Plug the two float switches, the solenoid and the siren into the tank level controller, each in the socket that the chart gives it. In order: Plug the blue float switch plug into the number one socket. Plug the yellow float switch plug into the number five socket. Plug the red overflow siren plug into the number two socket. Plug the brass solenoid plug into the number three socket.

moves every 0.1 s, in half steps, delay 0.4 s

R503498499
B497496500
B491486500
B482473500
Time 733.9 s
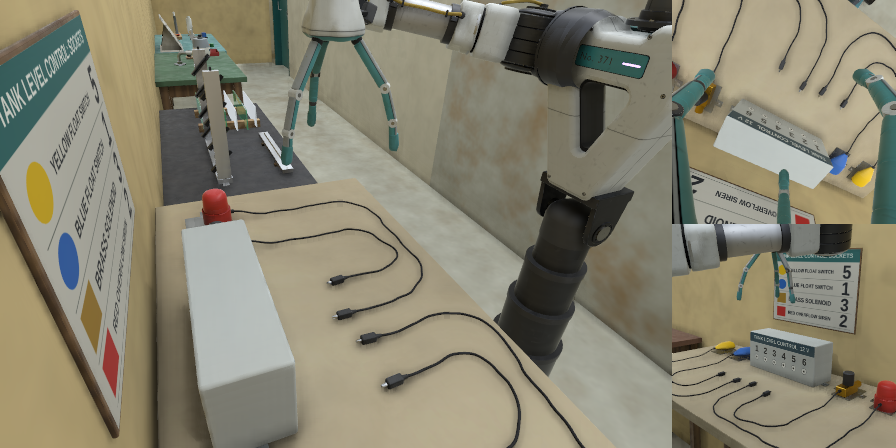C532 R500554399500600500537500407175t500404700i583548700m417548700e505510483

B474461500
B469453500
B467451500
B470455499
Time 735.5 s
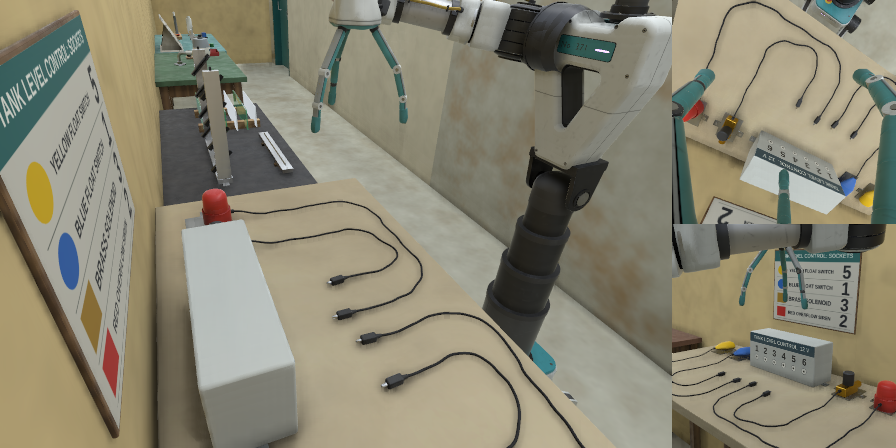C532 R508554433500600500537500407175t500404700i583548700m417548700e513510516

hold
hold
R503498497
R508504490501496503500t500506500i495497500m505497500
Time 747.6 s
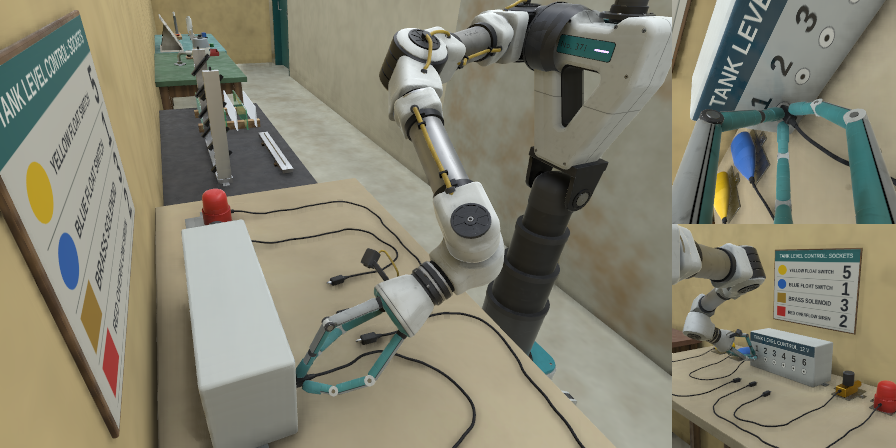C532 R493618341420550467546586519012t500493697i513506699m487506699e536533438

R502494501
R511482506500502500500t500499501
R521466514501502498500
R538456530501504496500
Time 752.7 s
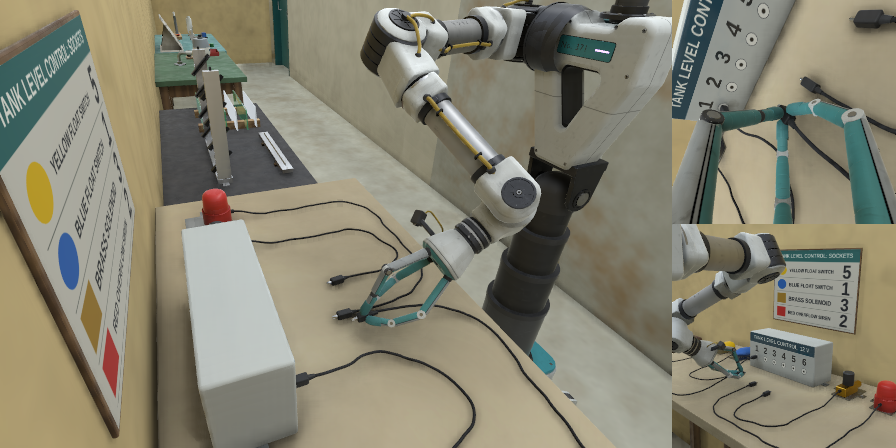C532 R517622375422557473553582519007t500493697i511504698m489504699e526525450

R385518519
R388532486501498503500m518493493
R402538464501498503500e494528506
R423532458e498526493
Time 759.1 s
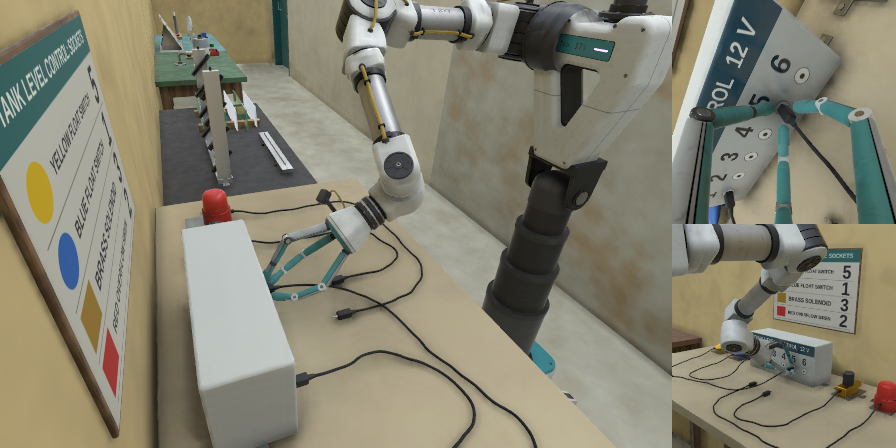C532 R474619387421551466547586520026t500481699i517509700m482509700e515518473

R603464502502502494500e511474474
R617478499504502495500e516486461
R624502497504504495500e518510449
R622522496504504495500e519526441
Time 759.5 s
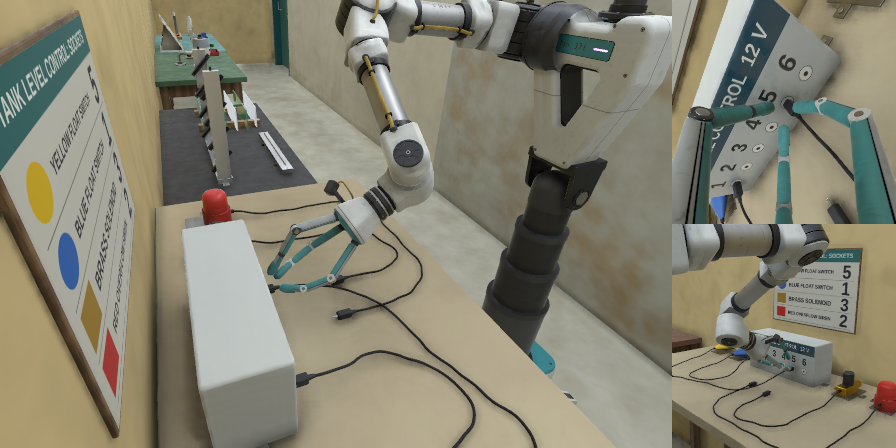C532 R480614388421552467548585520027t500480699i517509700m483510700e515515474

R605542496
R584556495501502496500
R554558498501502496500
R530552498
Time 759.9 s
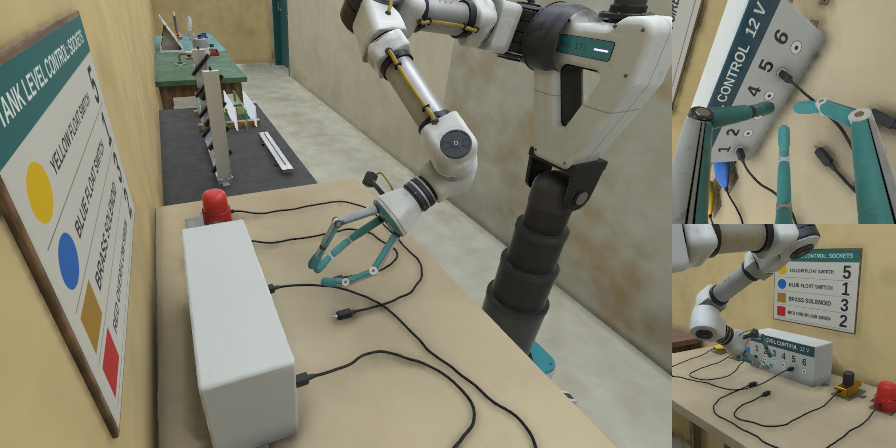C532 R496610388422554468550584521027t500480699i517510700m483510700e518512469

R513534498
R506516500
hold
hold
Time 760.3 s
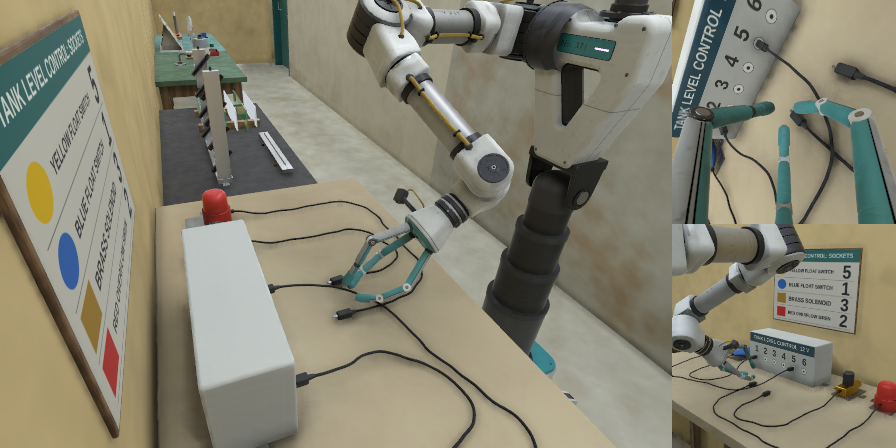C532 R511619388423557470553582520027t500480699i517510700m483510700e521520460

R488508485
R477516475t500502501i499499500m502499500e502508494
R473526474t500503499i495497498m506497498
R483526483t500501500i499499500m501499500
R494526492
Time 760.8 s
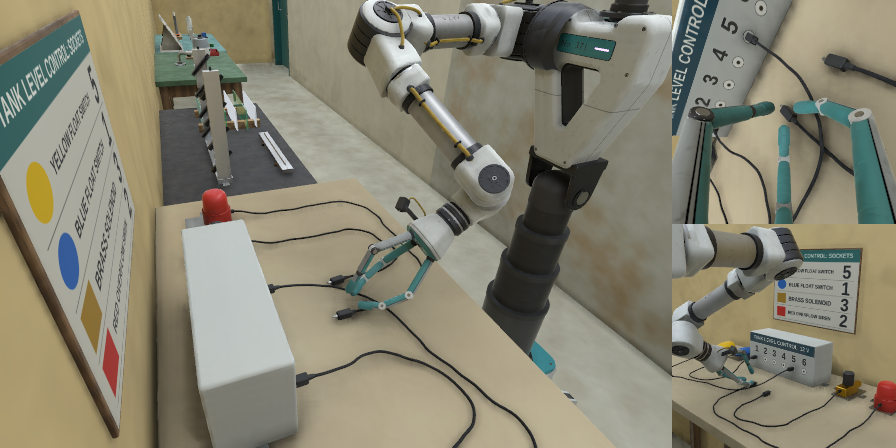C532 R513623388424557470553582521027t500480699i517510700m483510700e521524459

R501522498t500501501i500500501m501499501
R503520499t500505500i496498500m504498500
R501516498t500505500m505497500
R503514499t500505500i496499500m505498500
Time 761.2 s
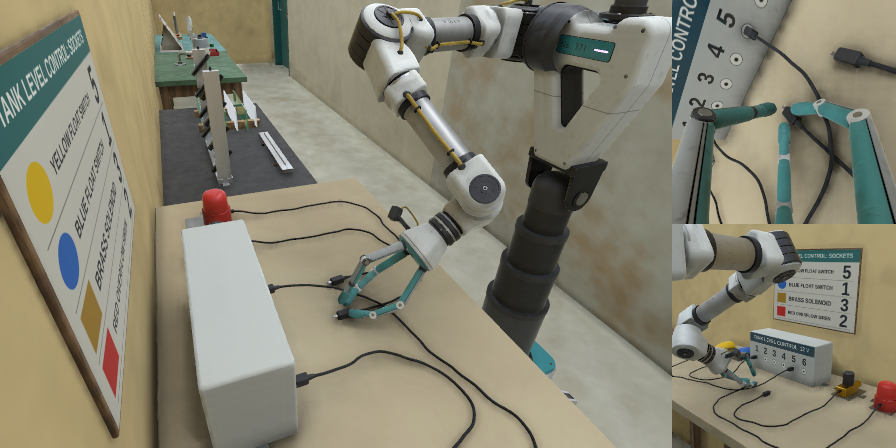C532 R509627384424557471554582521021t500483699i514508699m486508699e522526457

R502512501t500505500i500503500m501502500
R500510500t500501500i499504501m502503500
Rt500506498i492500499m509499498
Rt500512495i485497496m515496495
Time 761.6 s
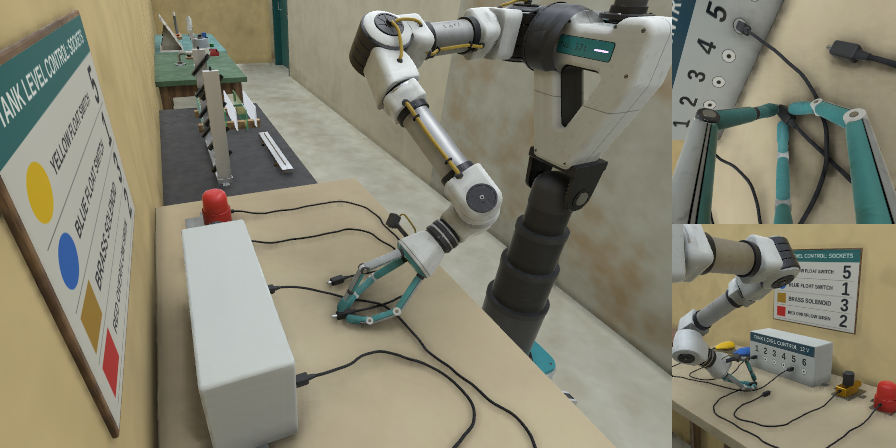C532 R509630384423557470553582520014t500486699i513505699m488505699e522529457

Rt500515494i481495493m520494493
Rm519494493
hold
R503500499
R503490497
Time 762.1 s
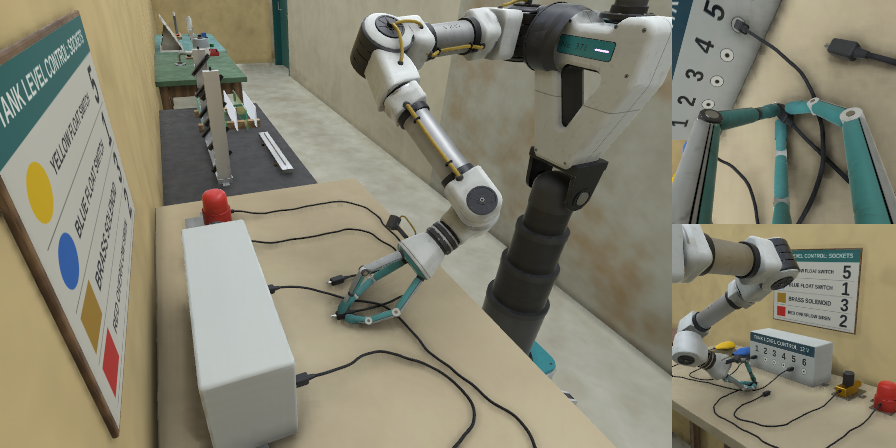C532 R509631384423557470553582520010t500488699i511501699m489501699e522529457

R500472487500500500500
R498452474e501466496
R492440451499500504500e507462486
R482440424499498504500e516466474
R471454401498498506500
R456466389
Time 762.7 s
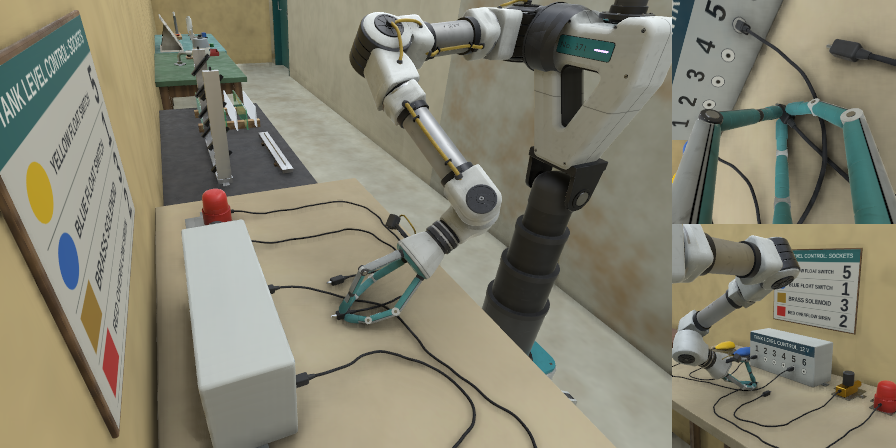C532 R509630384424557470553582521008t500492698i511503699m490503699e522529457

R450482396498500506500
R442492412
R447498435499498504500
R452502456
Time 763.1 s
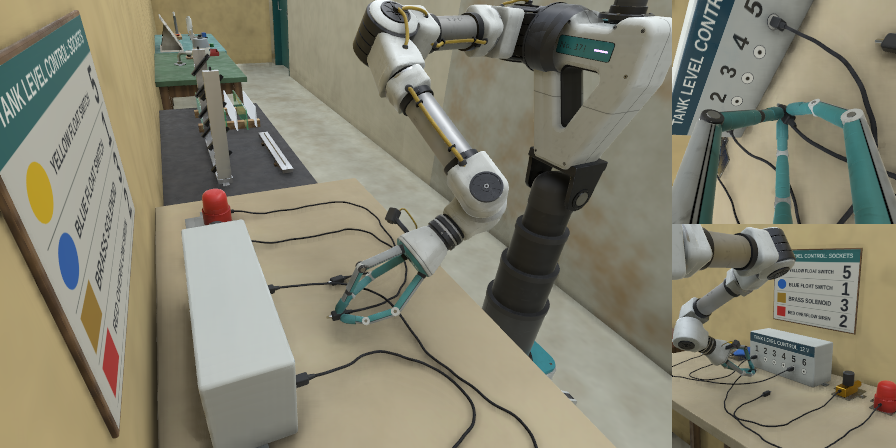C532 R505621373423555470552583520007t500493697i511504699m490503699e524523453

R466502475497498503500
R481500489
hold
hold
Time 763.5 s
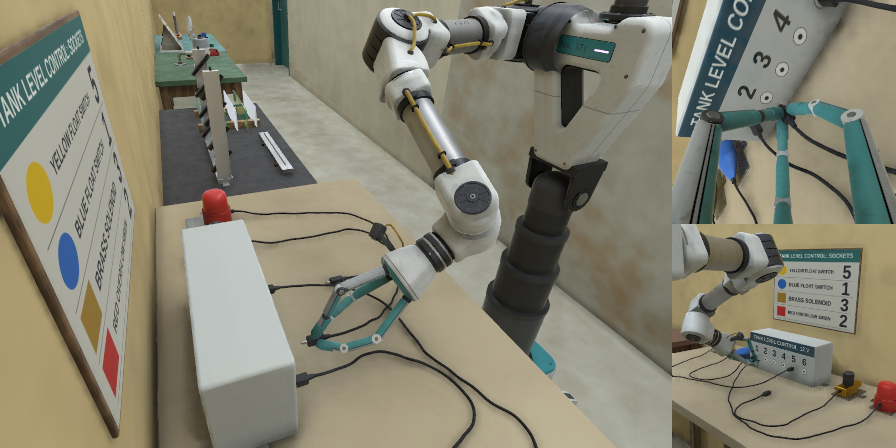C532 R496619357421553470550584520007t500493697i511504699m490503699e528527447

hold
hold
hold
hold
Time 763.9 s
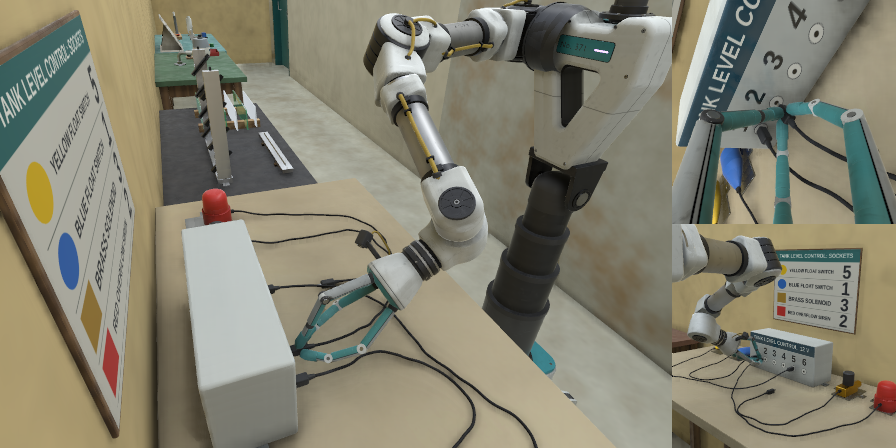C532 R491619354421552468549585519007t500493697i511504699m490503699e529528446

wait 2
R500500500503496497500e496494505
R497500497504492495500e492492510
R491500495
R487498493501496496500
R487498493
R487496493
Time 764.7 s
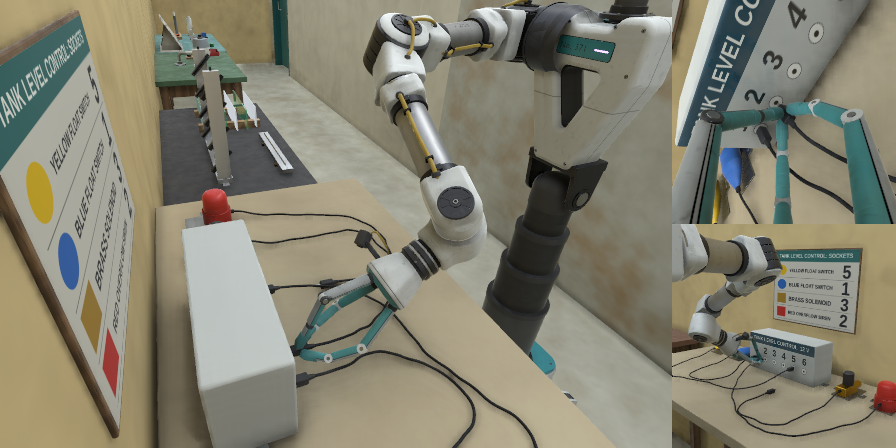C532 R491619354422553468549585520007t500493697i511504699m490503699e528528447

hold
R492498497
hold
hold
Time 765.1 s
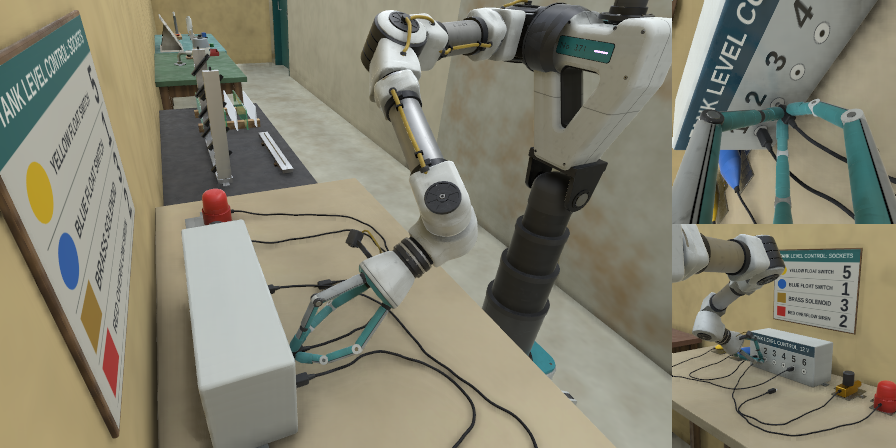C532 R489620353424555466550583522007t500493697i511504699m490504699e527527448

hold
R492498497t500514495i474486488m526486487
R490496499t500516493i471484486m529484485
R484496497m530483485
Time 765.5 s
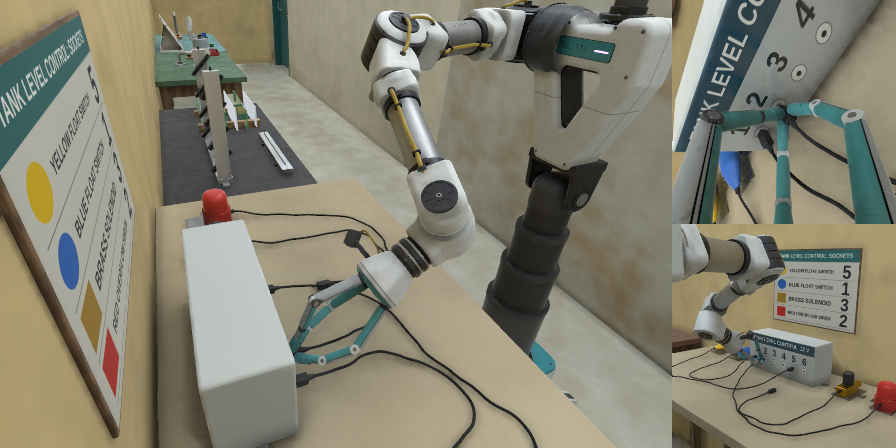C532 R489620352424555466551583522007t500494697i511505699m490504699e527527448

R480496495i470484486
R476496496499500502500i470484485
R474496495t500514495m530483484
R474496495
hold
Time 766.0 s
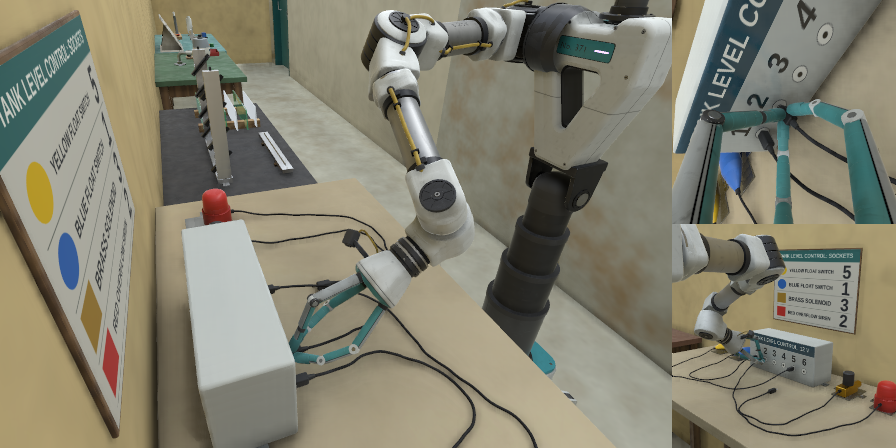C532 R488619352424555466551583522005t500496696i511504699m490504699e527527448

hold
hold
R497498501t500512496i472485487m529484486
R509500503t500510496i474486488m527485487
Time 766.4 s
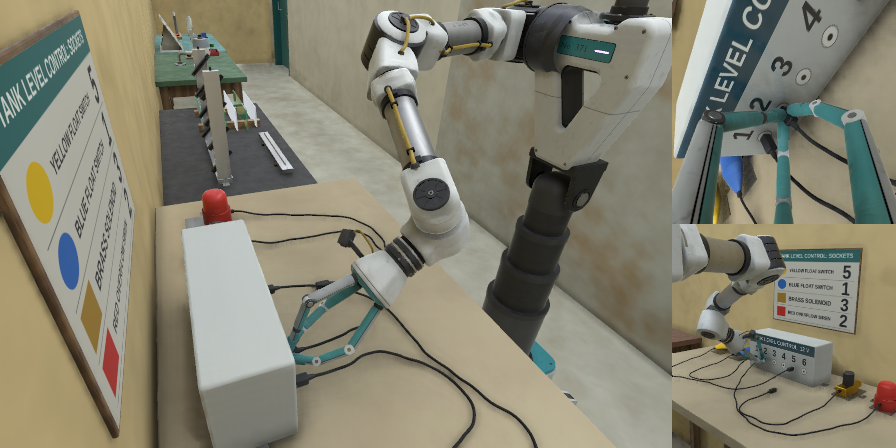C532 R487619352424556466551583522005t500497696i511505698m490505699e527528449

R509500503t500509497i476487489m526486488
Rm525488489
R508498503i476489490m525489489
Rt500510496i477490490m525490489
hold
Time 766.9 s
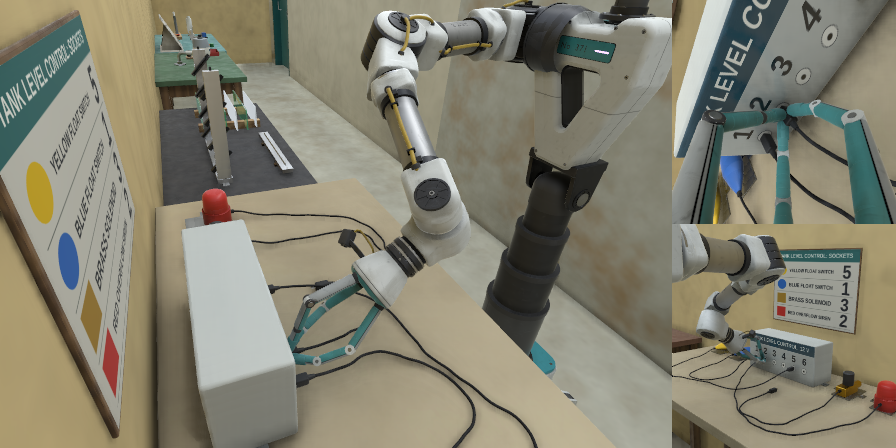C532 R487619352424555466551583522005t500496696i511505699m490504699e527528449

hold
Rt500505498i487494495m514494495e504496495
R508498503t500501500i499499500m501499500
R509496503t500499500i501501500m499501500
Rt500499500i501501500
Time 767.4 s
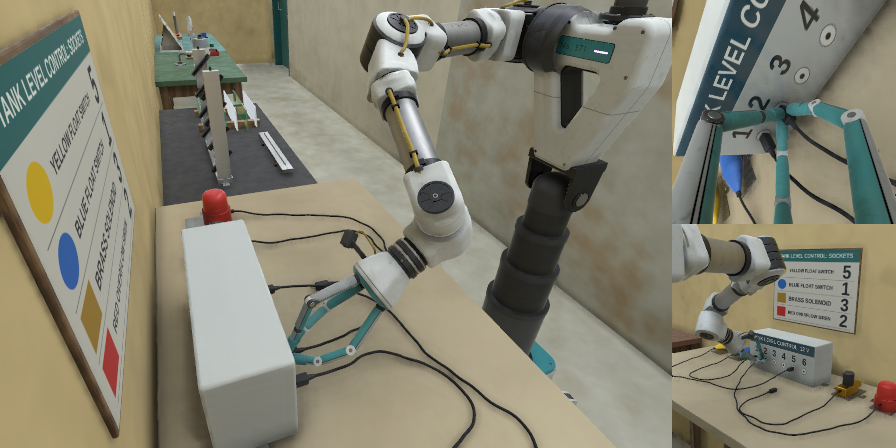C532 R487619352423555466550584522006t500494697i511504699m490504699e527528448

R508494501t500499499i501501499m499501499
R504496499t500498500i502502500m499502500
Rt500492501i505504500m495505500
Rt500491502i504504501
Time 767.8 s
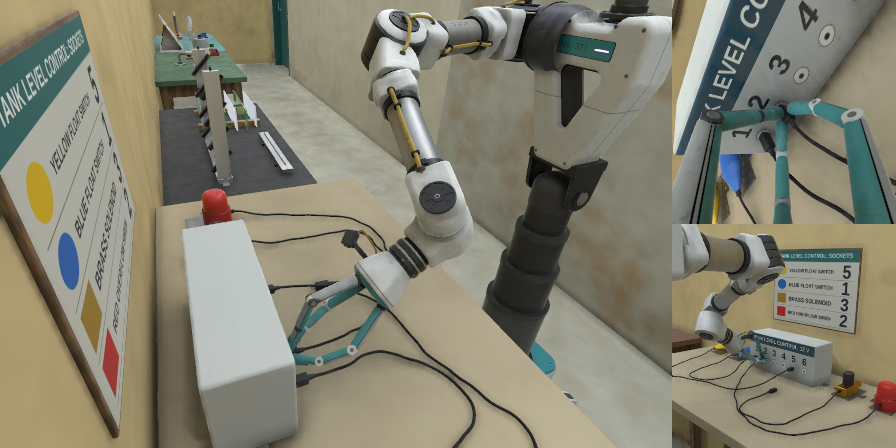C532 R488619352423555466550584522010t500492697i513504699m487504700e527527448

Rt500492502m497503500
Ri500502500
R507488505i500501500
R514472515t500499500
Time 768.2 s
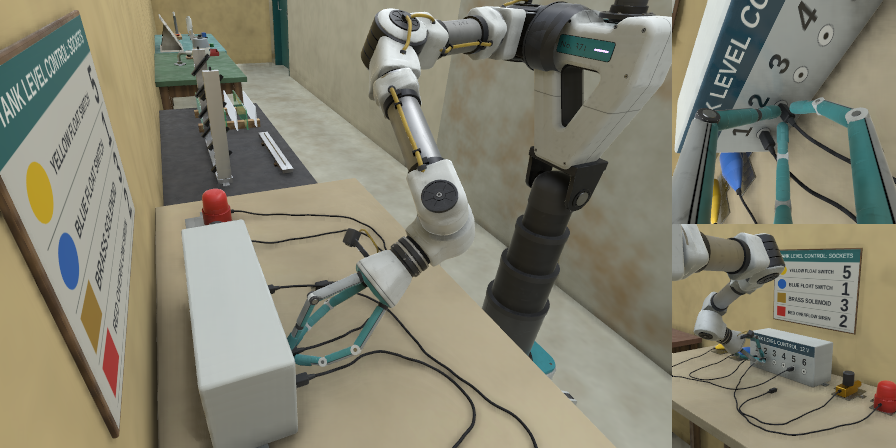C532 R488619352424555466550584522020t500487698i516507699m484508700e528526448

R524458536
R531454562501498498500t500499500
R537458587
R542468606e467448565
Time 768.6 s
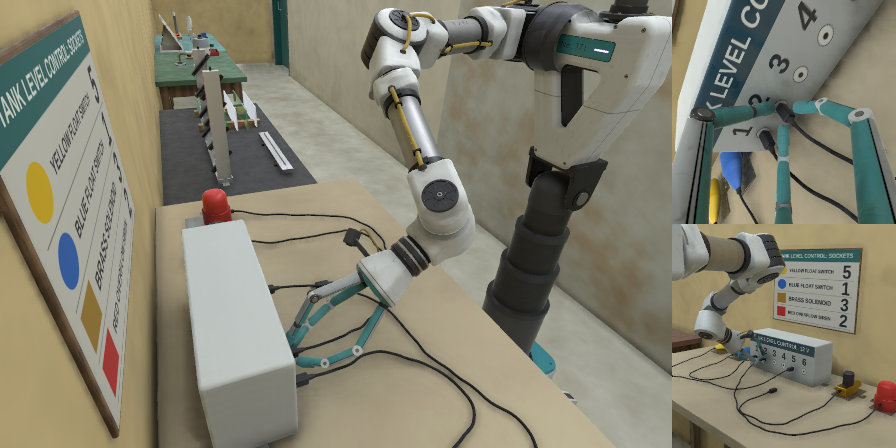C532 R489618353424555466550584522026t500481699i517510699m483509700e527526448

R542478616503498499500e469454565
R542488623e472462567
R541496625503498499500e473470571
R539506624e476482570
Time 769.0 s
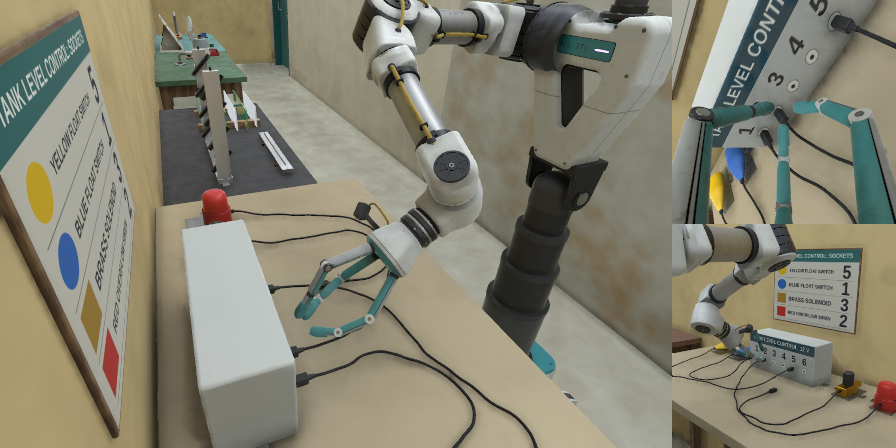C532 R493612361424555465551583523027t500480699i517510699m483509700e523519455

R537514623501498498500e477494566
R536526621e479506560
R533534611e481516555
R532548596503498499500e484528541
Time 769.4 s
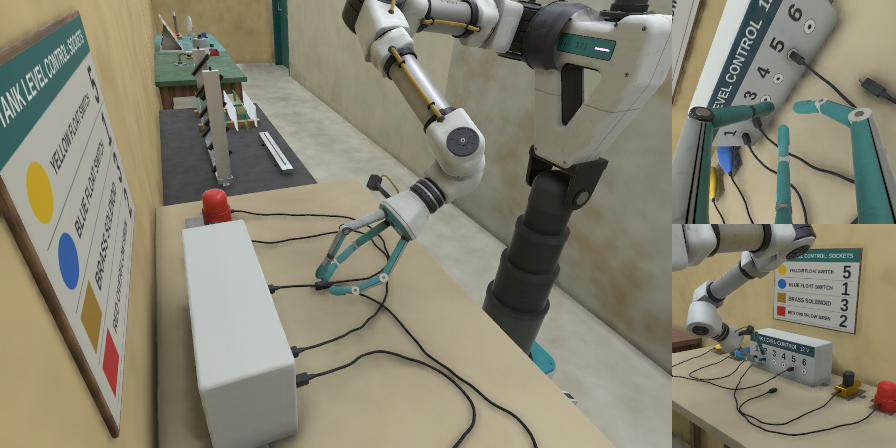C532 R500610384425556464551583524027t500480699i517510699m483509700e518512466

R524554570e489538526
R515552543e492536512
R509542522e495532502
hold
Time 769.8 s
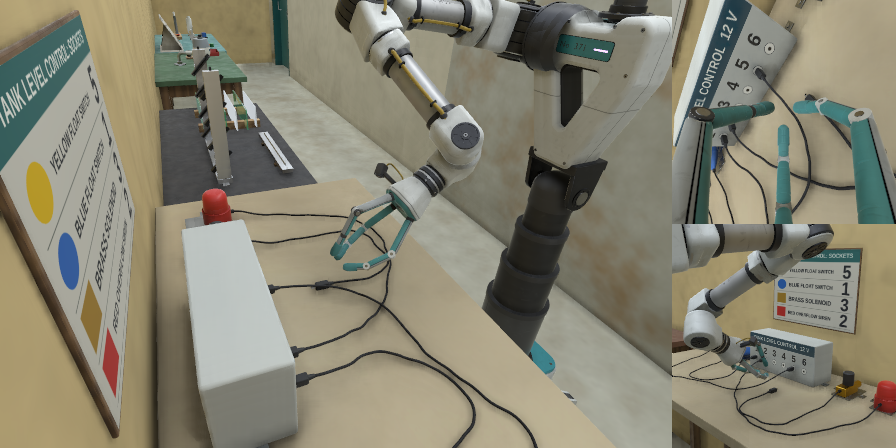C532 R506613402426557463551582524027t500480699i517510699m483509700e515511477

R503508503
hold
hold
hold
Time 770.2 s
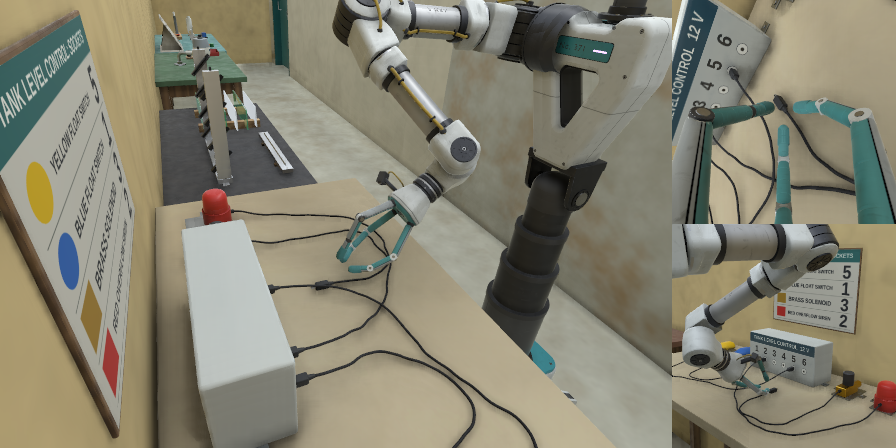C532 R509623412427557463551582526027t500480699i517510699m483509700e513518480

R480500478500506500500
R461504461500512500500
R444508447500518500500e506516477
R448514450500518500500t500502500i499499500m502500500e508520471
R462518463t500504499i495497498m506497498e505518480
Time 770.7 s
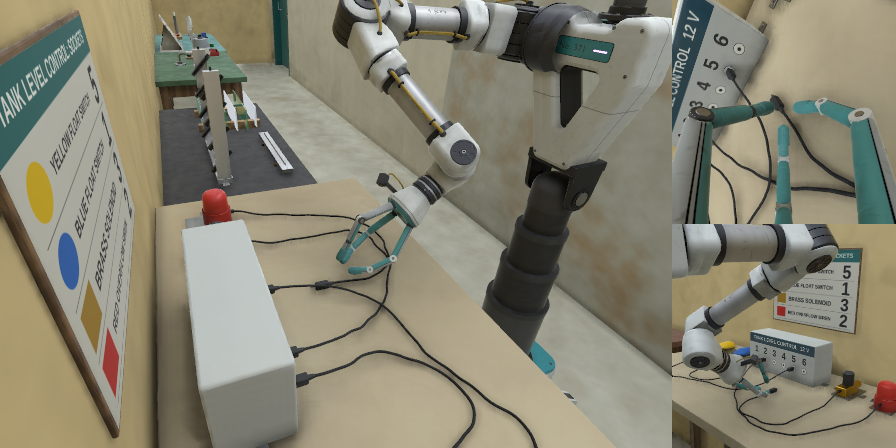C532 R509624412427557463551582526027t500480699i517510699m483509700e513519480

R479524482500506500500t500501500i499500500m501500500e501520490
R491524495
R498524499t500501501i500500501m500500501
R503520499t500504500i497498500m504498500
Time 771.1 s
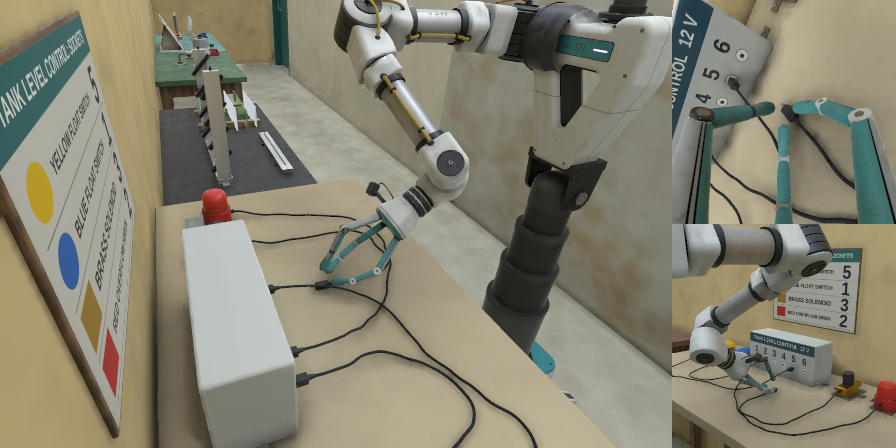C532 R500625405424557471554582521025t500481699i516509699m484509700e514521476

R503516499t500505500i496498500
R503514499t500505500i496500500m505499500
R502512501t500505500i495501501m505501501
R500510500t500501500i498504501m501503501
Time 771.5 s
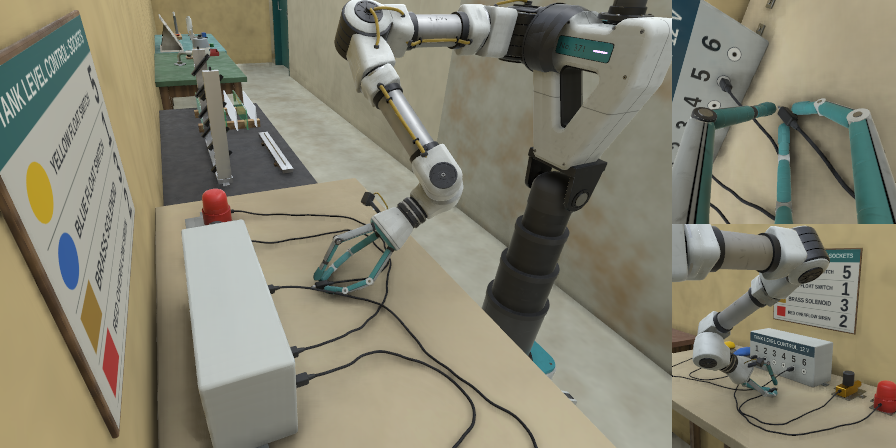C532 R497630404423557472554582520021t500483700i515508699m485508699e514524475

Rt500507498i491500498m508500498
Rt500514495i484497494m516496494
Rt500517494i481495493m520494493
hold
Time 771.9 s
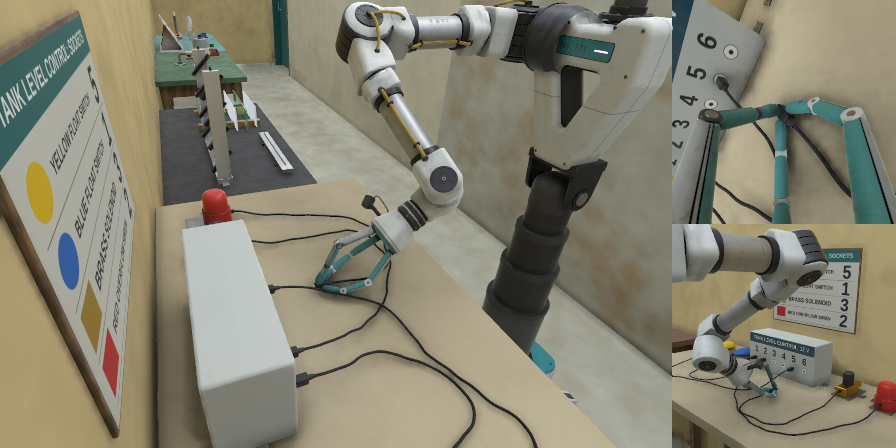C532 R498631403423557471554582520012t500487700i512502699m488502699e515526474

hold
R503496499
R503480497
R501458490500500500500e502468501
R503434478499498502500e503450499
R503418455499498504500e507444487
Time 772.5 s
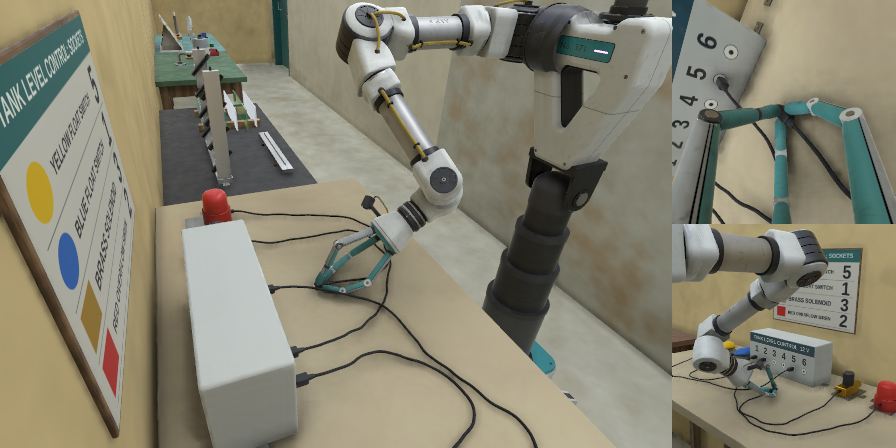C532 R497631403423557471553582519010t500488699i511501698m490501699e515526474

R502416429499498504500e511450474
R498430404e517468457
R493448387499498504500e526486443
R485474380499498504500
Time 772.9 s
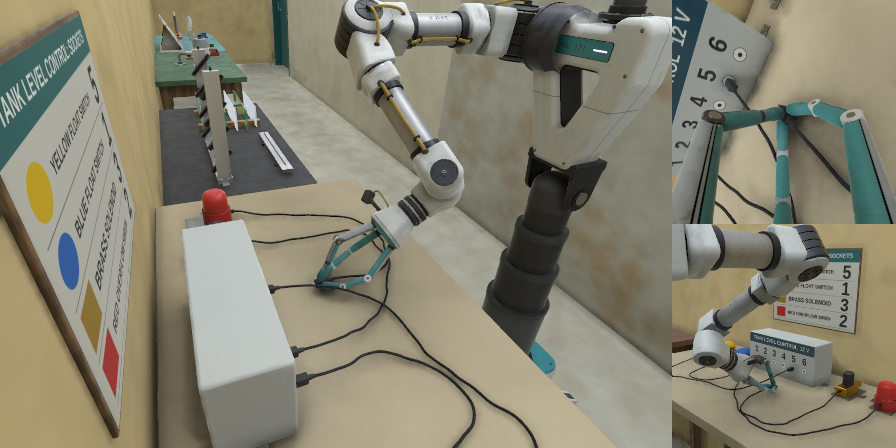C532 R497626402423557471553582520007t500494698i511504699m489504700e515522474

R475494379498498506500
R467518395
R461530417499498504500
R462532444
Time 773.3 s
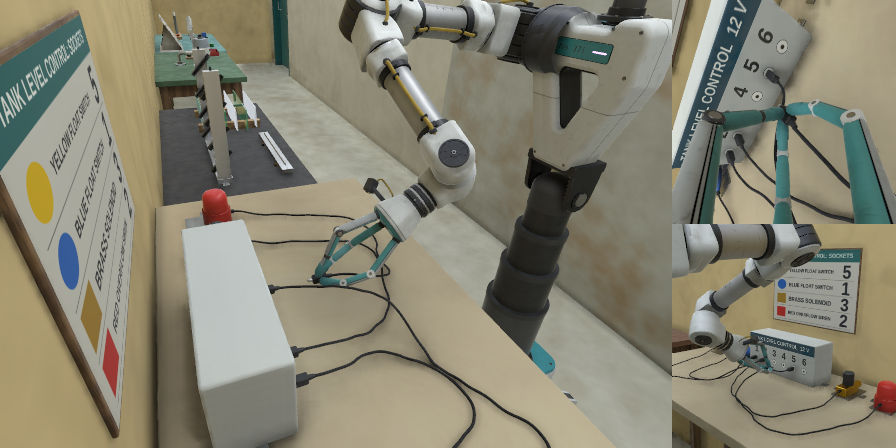C532 R497614388422555470552583520007t500494698i511504699m490504700e517516468

R469528466
R480516485
hold
hold
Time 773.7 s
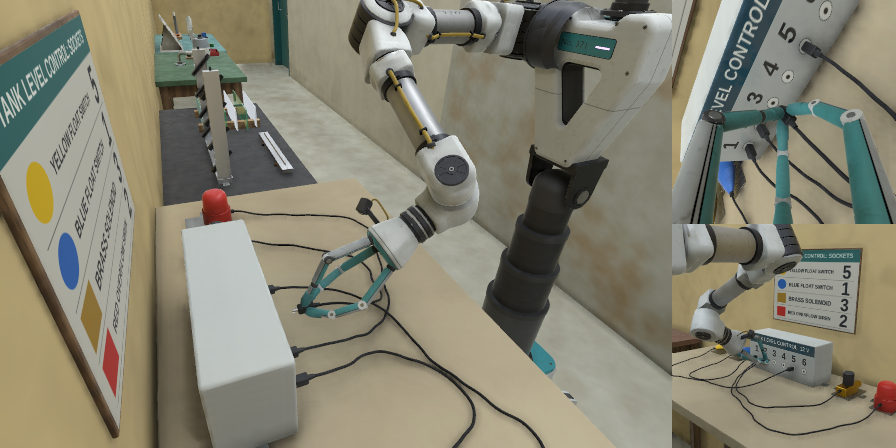C532 R491615370421553470550585519007t500494698i511504699m490504700e522521457

hold
R499500497499496502500
R495500496
R489500494499496502500
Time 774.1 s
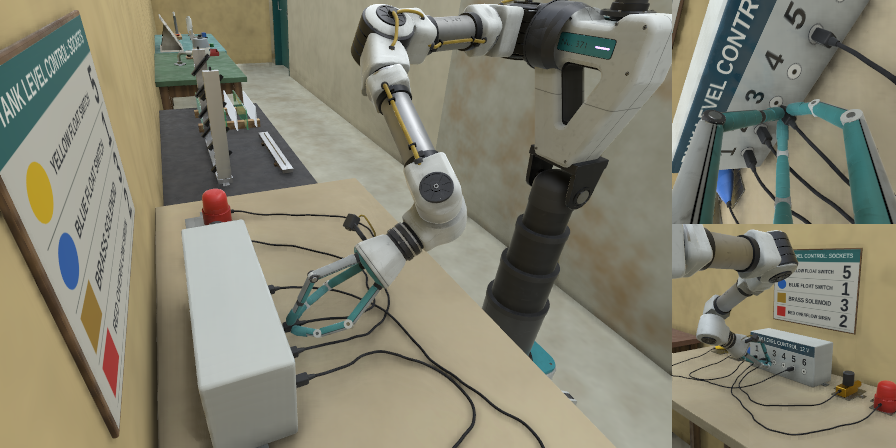C532 R487619365421553469549585520007t500494698i511504699m490504700e523525456

R487498493
R486498493
R487496493
R491496495
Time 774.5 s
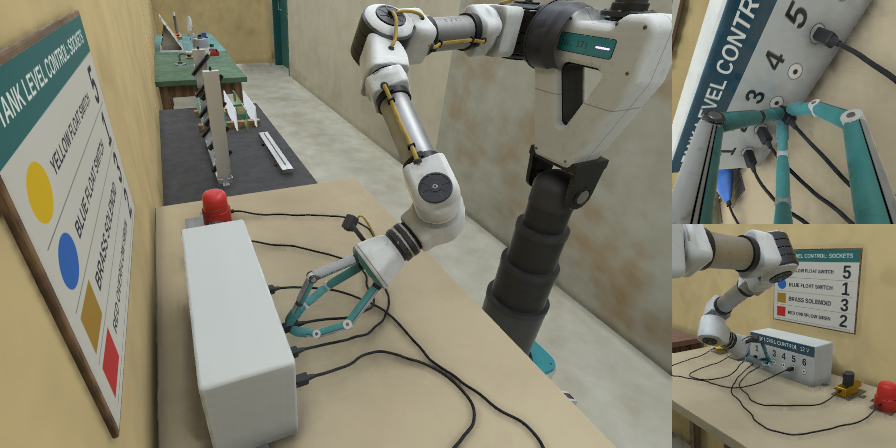C532 R486619365421552468549585520007t500494698i511504699m490504700e523525456

hold
R494498498
hold
hold
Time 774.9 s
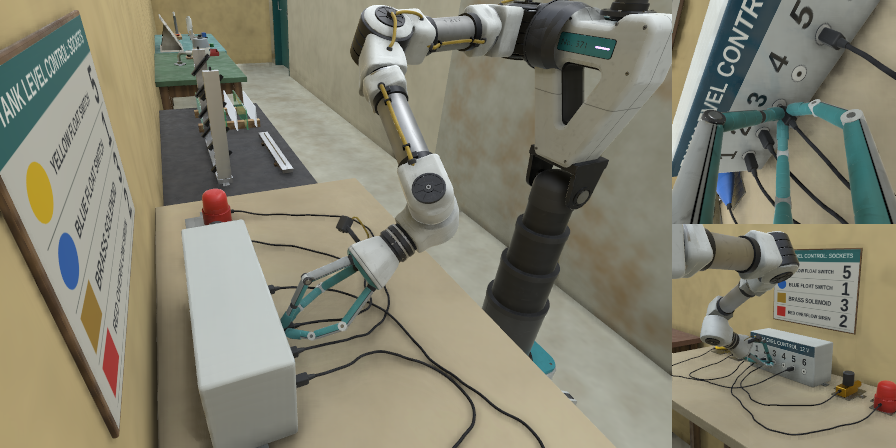C532 R484619364421552467548585520007t500494698i511504699m490504700e522526456

R492498497t500515494i473486488m526486487
R491496497t500517493i470484486m530484485
R484496497t500517493i470484485
R480496495m530483484
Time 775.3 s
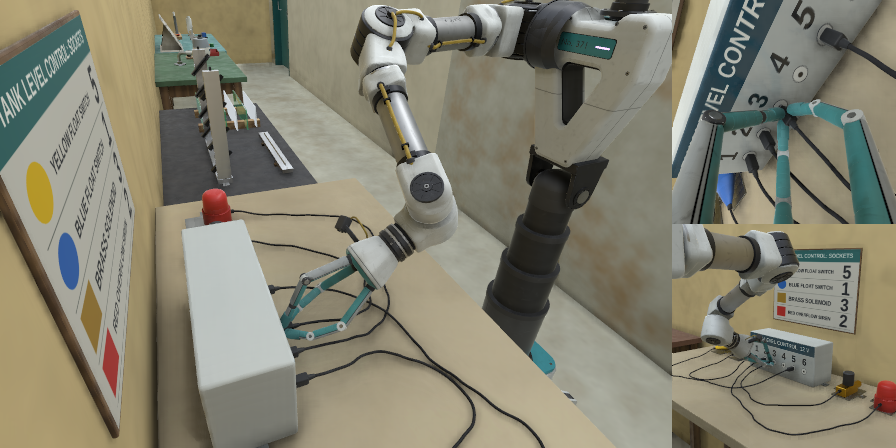C532 R484619364422552467548585520007t500495697i511505699m490505700e522526456

R477494494i469483485
R474494495t500515494
hold
hold
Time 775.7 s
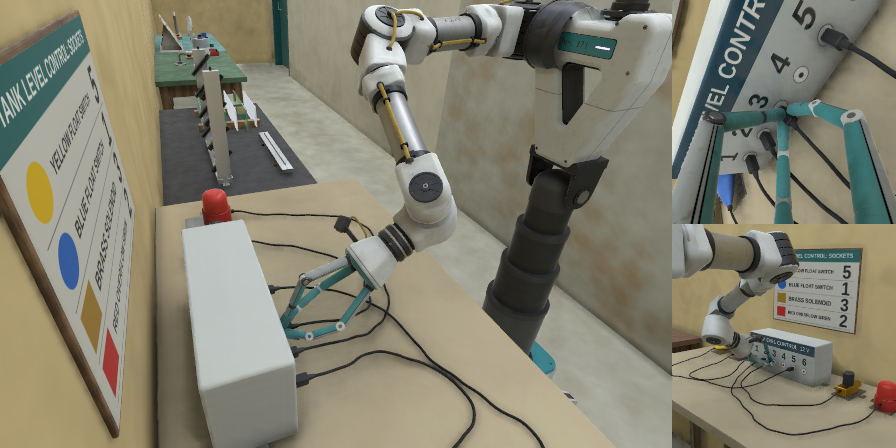C532 R483619364422552467548585520005t500496697i511505699m490505699e522526457

hold
hold
R498498499t500512496i473484487m528485487
R510498501t500510496i474485488m526486488
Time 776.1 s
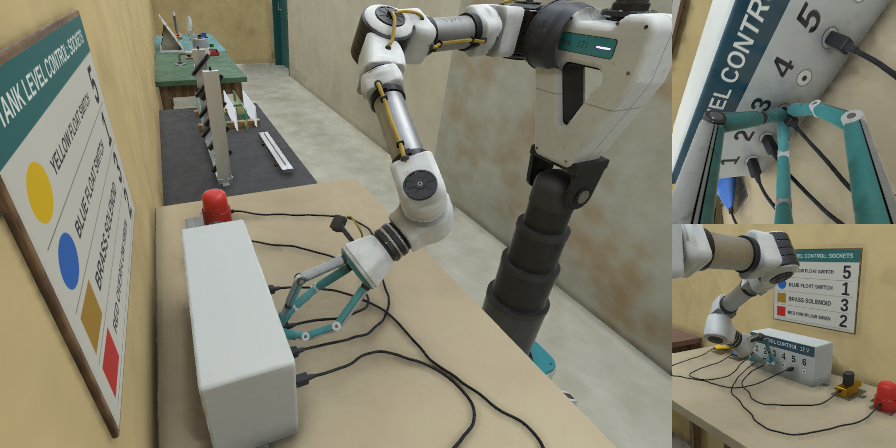C532 R482619363422553467548585521005t500497696i510505699m490505699e522526457

R512498502i475486488
Rt500510496i476487489m525488489
Ri476488489
Rt500510496m525489489
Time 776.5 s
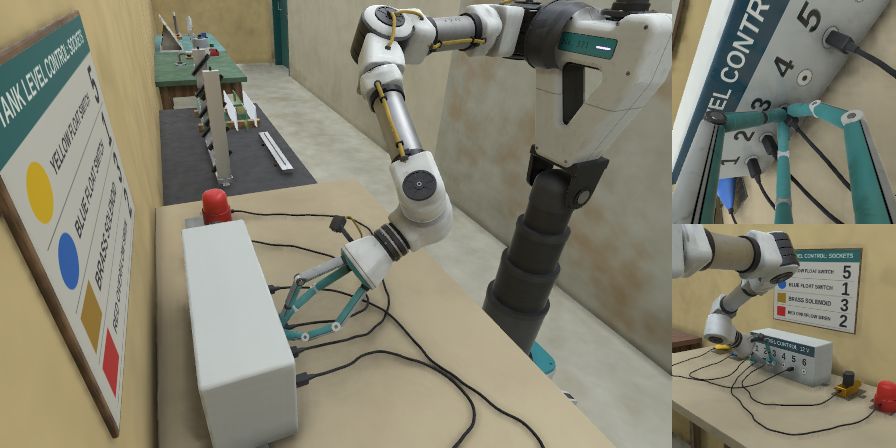C532 R482619363422553467548585521005t500497697i511505699m490505699e522526457

Ri476489489
hold
Rt500505498i488494495m513495495
R508498501t500501500i500499500m500500501
R510496501t500499500i501500500m499500500
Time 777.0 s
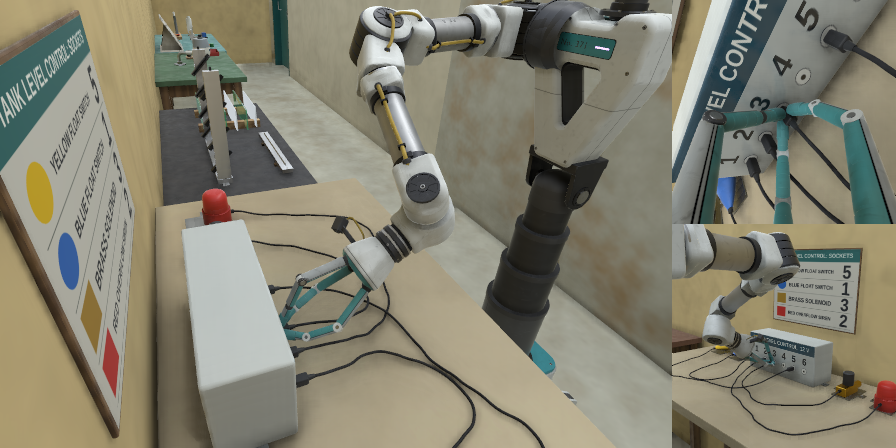C532 R482619363421552467548585520006t500495697i511504699m490504699e522526457

R510494501t500499500i501501500m499501500
R509488503i499500500m501500499
R509476503i500501500m500501500e500480500
R514458507501500498500t500492500i505504499m495503499
R521438512t500484501i510507500m490508499
R533422522501502496500t500480502i513509500m486509499
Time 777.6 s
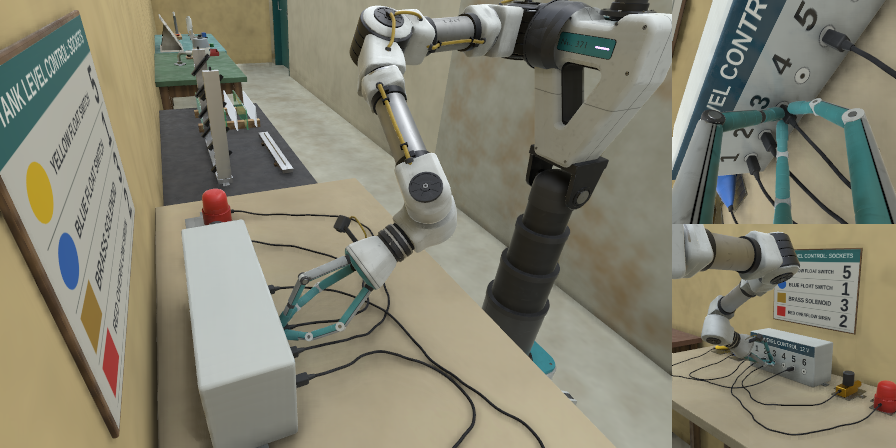C532 R483619364421552467548585520010t500494697i513505700m487505700e522526457

R540410531501502496500t500482501i512508500m488508500
R549408541504502495500t500489501i507505500e492426535
R554412551504502495500e492428540
R557422556e495434539
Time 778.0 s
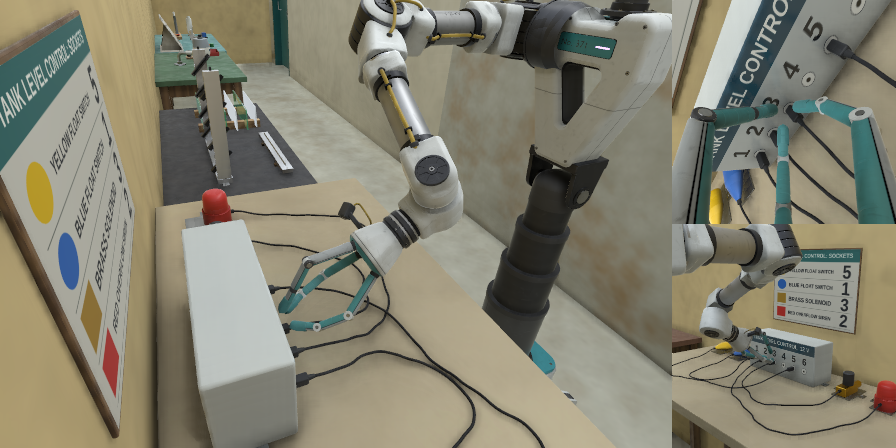C532 R486612365422553467549585520030t500481698i520510699m480511699e522521458

R555434555501502496500e496448537
R547446548501502496500e498458531
R539460539e500464523
R529474527e502476513
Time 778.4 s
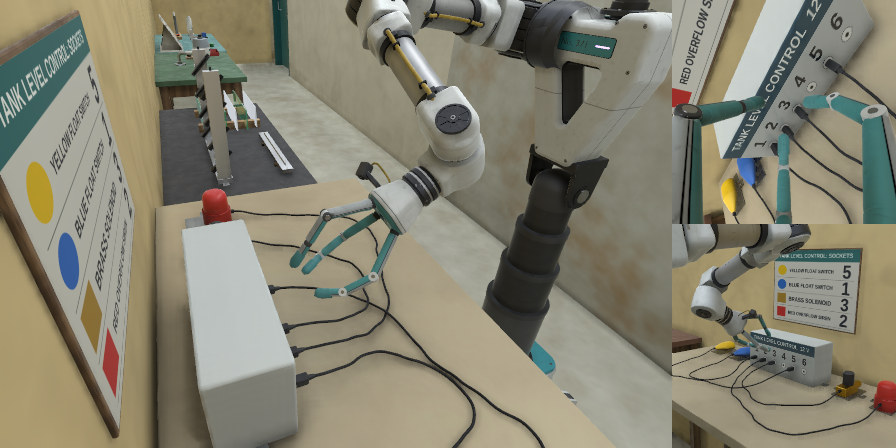C532 R493597373423555468551583521054t500467699i529516699m471516699e520509464

R516486514503502499500e499490508
hold
hold
R503498499
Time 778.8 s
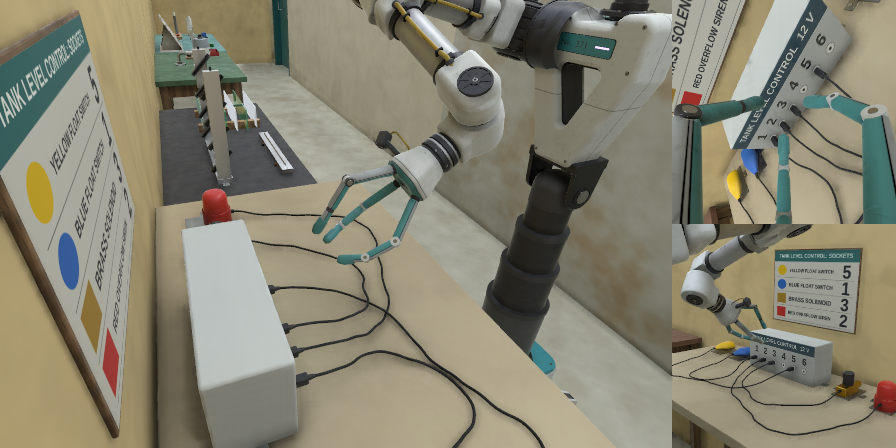C532 R501589381424557469553582521054t500467699i529516699m471516699e520501470

hold
hold
hold
hold
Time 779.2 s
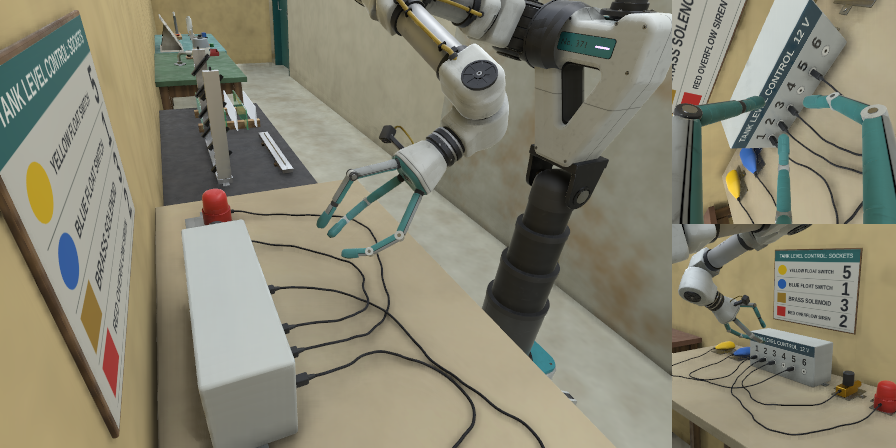C532 R502588382424558470554582521054t500467699i529516699m471516699e520499470

hold
hold
hold
hold
